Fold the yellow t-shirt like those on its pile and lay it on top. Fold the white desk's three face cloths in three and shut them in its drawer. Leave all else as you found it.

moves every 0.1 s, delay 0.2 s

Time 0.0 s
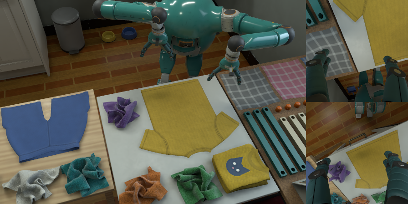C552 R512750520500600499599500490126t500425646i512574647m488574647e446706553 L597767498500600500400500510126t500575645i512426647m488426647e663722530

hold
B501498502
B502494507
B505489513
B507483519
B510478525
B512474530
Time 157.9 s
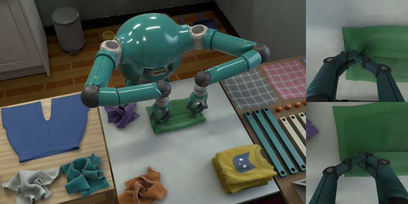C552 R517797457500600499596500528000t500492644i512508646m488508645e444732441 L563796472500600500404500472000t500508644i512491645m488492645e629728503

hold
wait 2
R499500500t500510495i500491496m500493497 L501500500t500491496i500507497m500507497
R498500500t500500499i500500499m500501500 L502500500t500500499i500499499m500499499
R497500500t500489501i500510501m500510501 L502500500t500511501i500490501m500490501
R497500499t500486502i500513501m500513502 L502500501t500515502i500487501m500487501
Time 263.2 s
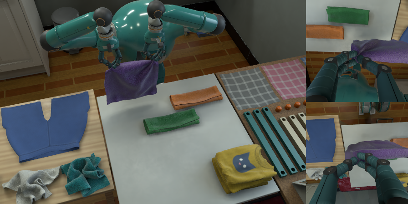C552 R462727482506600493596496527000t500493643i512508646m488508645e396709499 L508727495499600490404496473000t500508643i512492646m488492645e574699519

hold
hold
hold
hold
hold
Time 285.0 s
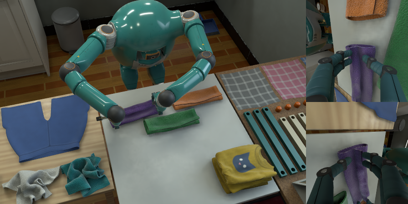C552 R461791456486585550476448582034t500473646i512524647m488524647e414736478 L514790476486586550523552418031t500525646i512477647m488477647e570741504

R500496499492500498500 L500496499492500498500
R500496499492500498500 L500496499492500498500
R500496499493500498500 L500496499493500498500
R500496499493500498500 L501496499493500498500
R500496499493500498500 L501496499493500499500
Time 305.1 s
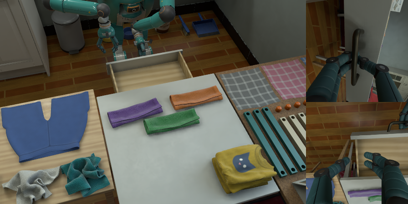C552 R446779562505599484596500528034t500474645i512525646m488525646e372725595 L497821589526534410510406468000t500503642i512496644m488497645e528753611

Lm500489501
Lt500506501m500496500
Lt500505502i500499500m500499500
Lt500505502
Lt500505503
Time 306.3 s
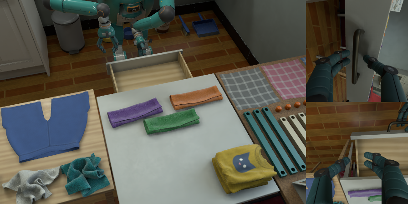C552 R446779562505599484596500528034t500474645i512525646m488525646e372725595 L496821590526534410510406468032t500525646i512476647m488476647e528753611

R502501496t500498501i500501501m500501501 L498488517504500500500t500496499e476473504
R505501494 L503482508510500501500t500496499e506464500
R507500491i500502501m500502501 L507477501515501502500t500498499e529455499
R508500489i500501500 L509472499518501502500
R508500489 L510471498518502501500
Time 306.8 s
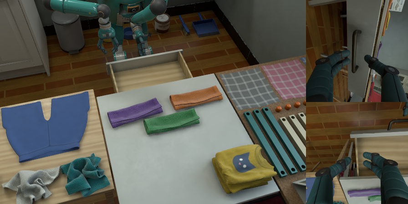C552 R447780560505599484596500528029t500476645i512523647m488523647e374725594 L495815598525540412511408462033t500526646i512476647m488476647e516740612

R509501489 L511474497516505499500
R509501490 L511477495515507497500
R509500490 L511478492514509495500e539463522
R509500490 L511479489513510494500e534464525
R509501491500500500500 L512480486513511494500e537474525
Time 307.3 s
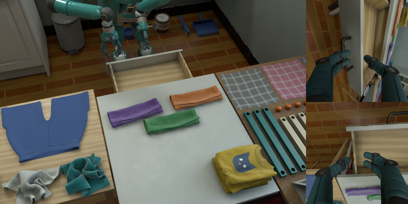C552 R453780554505599484596500528031t500475646i512524647m488524647e381726590 L501800597519568429506427432032t500525645i512476647m488476647e544710621

R509501491 L512481484513511494500e539489521
R510500491 L512482482512511494500e536497518
R510500491501500500500 L512485481512512494500e530502514
R510500490 L513487481513512493500e523503511
R511501489 L513489481512512494500
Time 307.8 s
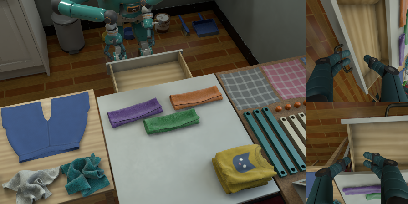C552 R458780549505599484596500527031t500475646i512524647m488524647e387727587 L507790590514582444484446417032t500525645i512476647m488476647e563704633

R511502489 L512492481510514495500
R511500489500500500500 L512494480508515495500
R512501489 L513495479507516496500
R512501489 L513496478506517496500
R512501488501500500500 L513496477506517496500
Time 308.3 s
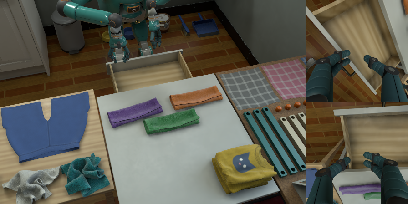C552 R464781544504599485596500527031t500475646i512524647m488524647e394728585 L514786581510590458461464415032t500525645i512476647m488476647e569705636

R513501488 L512496477506517496500e502505498
R513501488 L512496475506517496500e499505496
R513501488 L513496474506516496500
R514501487500500501500 L513497473507516497500
R515501487 L513497471507517497500
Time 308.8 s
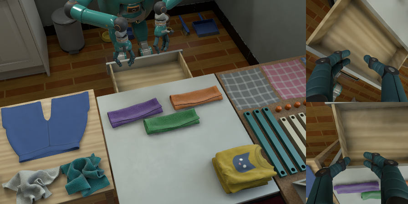C552 R471781537504599487596500527031t500475646i512524647m488524647e405729582 L522783567504595468432479430032t500525645i512476647m488476647e572710634

R515501487500500500500 L513498471506517496500
R514501486e523499499 L513498470506517496500
R515501486501500500500 L512498468506517496500
R515501487 L512499469505516496500
R514501488 L511500472505514497500
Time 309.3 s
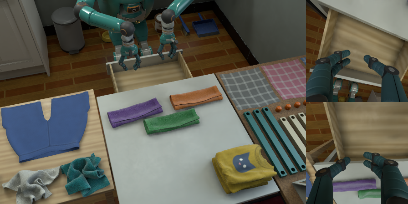C552 R479782530503599488596500527031t500475646i512524647m488524647e416730581 L529782553502598479414491450032t500525645i512476647m488476647e567716628

R510500490 L509499477504511497500
R508501493 L507499482502508498500
R505501496 L505499489501505499500
hold
hold
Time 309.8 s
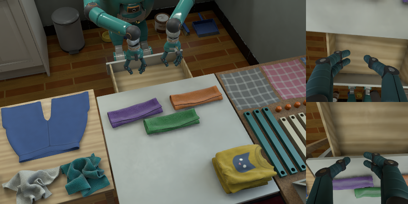C552 R486783525503599489596500527031t500475646i512524647m488524647e430732582 L535782539503599488404499472032t500525645i512476647m488476647e553725618

L500500500
hold
B503500500
B510500500
B522500500
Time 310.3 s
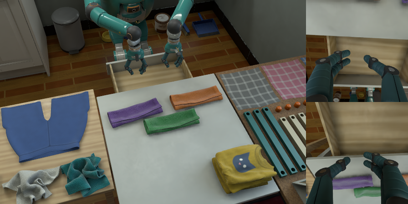C552 R486782524503599488596500527031t500475646i512524647m488524647e430732582 L536781539503599488404500473032t500525645i512476647m488476647e553725617

B534500501
B544500501
B552500501
B558500501
B562500501
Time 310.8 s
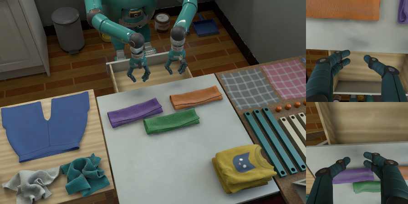C552 R492782505503599488596500528031t500475646i512524647m488524647e435732563 L541781520503599488404500472032t500525645i512476647m488476647e558725599

B564500500
B565500500
B562500501
B558500501
B551500501
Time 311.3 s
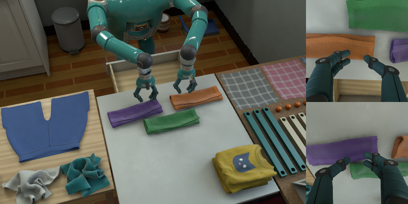C552 R502783471503599488596500528031t500475646i512524647m488524647e445732529 L551782486503599489404500472032t500525645i512476647m488476647e568725565

B543500501
B533500501
B523500500
B512500500
hold
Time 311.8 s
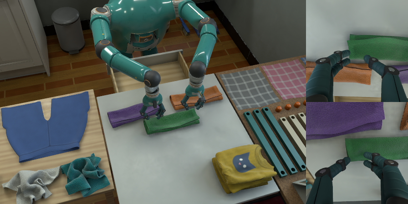C552 R508783451503599489596500528031t500475646i512524647m488524647e451732511 L558782466503599489404500472032t500525645i512476647m488476647e573725547

hold
hold
hold
hold
hold
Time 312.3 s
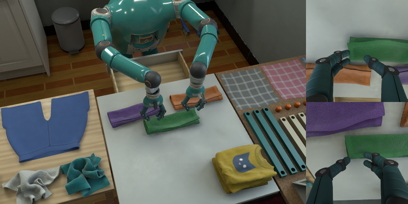C552 R508783450503599488596500528031t500475646i512524647m488524647e451732508 L558782465503599488404500472032t500525645i512476647m488476647e574725544

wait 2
R500503500 L500503500
R500505501 L500505500
R500505501 L500506500
R500505501 L499505500
R500505501 L499506500
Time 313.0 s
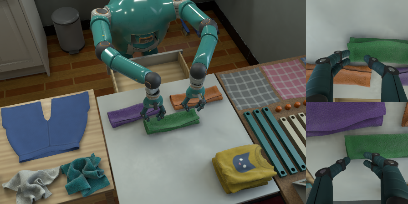C552 R508784450503599488596500528031t500475646i512524647m488524647e451732507 L558783465503599488404500472032t500525645i512476647m488476647e574725544

R500505500 L500506500
R500506500 L500506500
R500506501 L500505500
R500505501 L499506500
R499505501 L499506500
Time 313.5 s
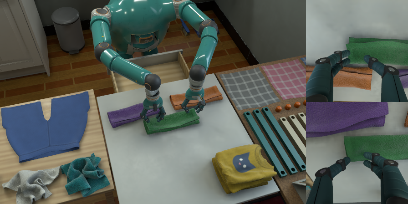C552 R508787451503599488596500528031t500475646i512524647m488524647e450734507 L558786465503599488404500472032t500525645i512476647m488476647e575727544

R499506501 L499505500
R500506501 L499505500
R500505501 L500505500
R500505501 L500506500
R500505500 L500506500
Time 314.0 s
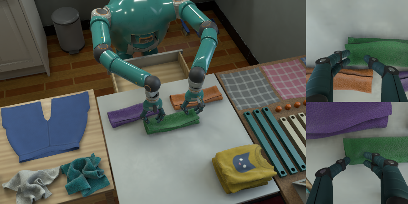C552 R508790451503599488596500528031t500475646i512524647m488524647e449735507 L557789465503599488404500472032t500525645i512476647m488476647e575728543

R500505500 L500506501
R500505501 L500505501
R499506501 L500505500
R499506501 L499505500
R500505501 L499505500
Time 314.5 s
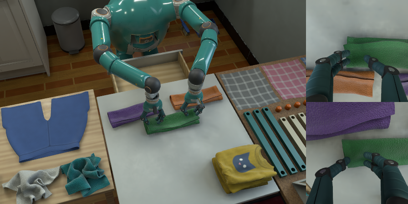C552 R508792451503599488596500528031t500475646i512524647m488524647e448736506 L557792465503599488404500472032t500525645i512476647m488476647e576729543

R500505501 L499505500
R500505500 L500506500
R500505500 L500506500
R500505500 L500505500
R500505500 L500505500
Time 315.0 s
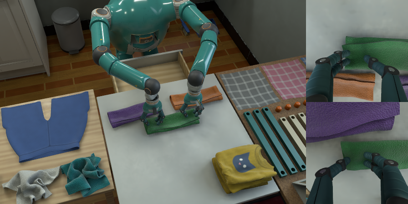C552 R508796452503599488596500528031t500475646i512524647m488524647e447738506 L557795465503599488404500472032t500525645i512476647m488476647e576731543

R500504500 L500505500
R500504500 L500504500
R500500500 L500500500m500499500
Ri500501500
hold
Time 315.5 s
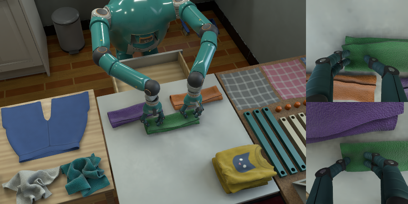C552 R508797452503599488596500528031t500475646i512523647m488524647e447739506 L557797465503599488404500472032t500525645i512476647m488477647e576731543

hold
Lm500499500
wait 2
R500502500 L500502500
R500503500 L500503500
R500504500t500499500 L500503500
R500504500 L500503500
Ri500501501 L500504499t500500501
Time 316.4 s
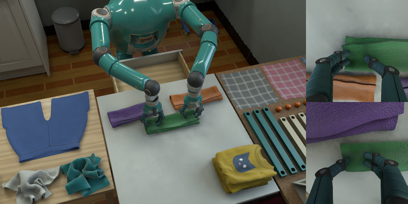C552 R508798452503599488596500528031t500475646i512524646m488524647e447739506 L557797465503599488404500472032t500525645i512476647m488476646e576732543

Rm500499500
R500504500t500505499i500497500m500496499 L499504500t500495499i500504499m500503500
R501505500t500510497i500493498m500492498 L498504499t500490497i500508498m500507499
R502504500t500514496i500490497m500489497 L498504499t500486495i500511497m500510497
R501504500i500491498 L498504499i500509498m500509498
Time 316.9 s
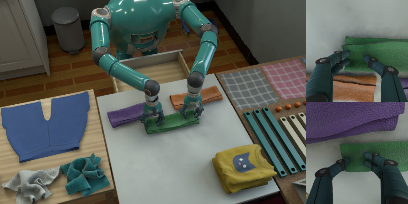C552 R508798452504599488596500528030t500476645i512523646m488523647e447739506 L557797465503599488404500472031t500524646i512476646m488476646e576732543

R500504499t500508498i500492499m500492498 Lt500491497i500507498m500507498
R500504499t500505499i500493499m500493499 L498503499i500505499m500506499
R500504499t500505499i500493499m500493499 L497503499t500495499i500505499
R501504499 Lm500505499
R501504500t500506498i500493499m500493498 L498504499t500495499i500504499m500506499
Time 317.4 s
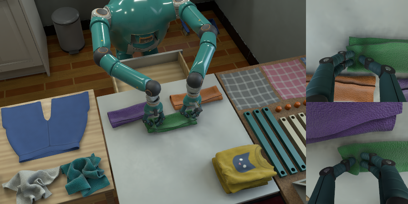C552 R509798452504599488596500528009t500488642i512516645m488514645e448740506 L556797465503599488404500472009t500512642i512487644m488485644e575732542

R501505500 L498504499
R501505499t500507498 L497504499t500495499i500504500
R501505499i500494498m500494498 Lm500506499
R502504500 L497504498i500505499m500507499
R502505500m500493498 L497505498t500495499
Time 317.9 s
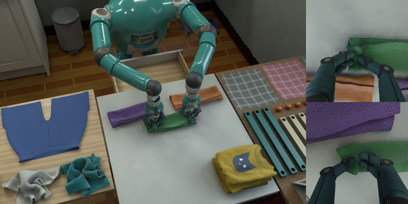C552 R510798453504599488596500528007t500488643i512513645m488512645e449740506 L555797465503599488404500472005t500510642i512489644m488486644e574732542

R502505500i500494499 L497505499t500495498i500505498
R502505500t500508497 L497505499t500494498m500507498
L497505499i500506499
L498504499
Lm500508498
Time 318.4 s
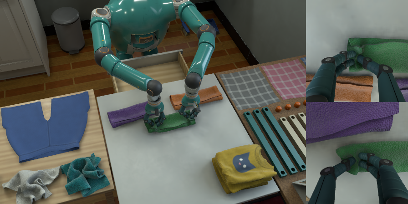C552 R510799453504599488596500528006t500488643i512511645m488511645e450740506 L554797464503599488404500472003t500509642i512489644m488487645e573733542

Lt500494498i500506498
hold
Lm500508498
Lt500493497i500506498
hold
Rm500493498
hold
R502504500t500509497
R502503500i500494498 Li500507498
R501502500 L499502500
R501500500m500493497 L499500500
R500497500 L499498500
